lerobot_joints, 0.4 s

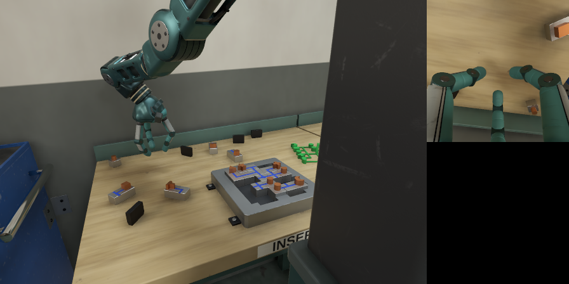R joints -34 44 38 -28 -112 -42, 497 218 94, 4 -2 -100, 29 96 0, 43, tips 0 -30 152, 26 15 152, -25 15 152. Torso joints 842. Base. Camera -216 226 366, 90 -25 -36, -28 -96 -5
{"j1.pos": -33.9, "j2.pos": 44.2, "j3.pos": 37.7, "j4.pos": -27.8, "j5.pos": -111.6, "j6.pos": -42.1, "grip.pos": 29, "thumb_x.pos": 0.0, "thumb_y.pos": -29.9, "thumb_z.pos": 152.3, "index_x.pos": 25.5, "index_y.pos": 14.7, "index_z.pos": 152.2, "middle_x.pos": -25.5, "middle_y.pos": 14.7, "middle_z.pos": 152.0, "t1.pos": 842.1, "forward.pos": 0.0, "left.pos": 0.0, "turn_left.pos": 0.0}

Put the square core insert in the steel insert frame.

{"j1.pos": -48.2, "j2.pos": 34.0, "j3.pos": 56.8, "j4.pos": -37.3, "j5.pos": -107.6, "j6.pos": -70.3, "grip.pos": 29, "thumb_x.pos": 0.0, "thumb_y.pos": -30.1, "thumb_z.pos": 152.3, "index_x.pos": 25.7, "index_y.pos": 14.7, "index_z.pos": 152.2, "middle_x.pos": -25.0, "middle_y.pos": 14.2, "middle_z.pos": 151.7, "t1.pos": 842.1, "forward.pos": 0.2, "left.pos": 0.0, "turn_left.pos": 0.0}
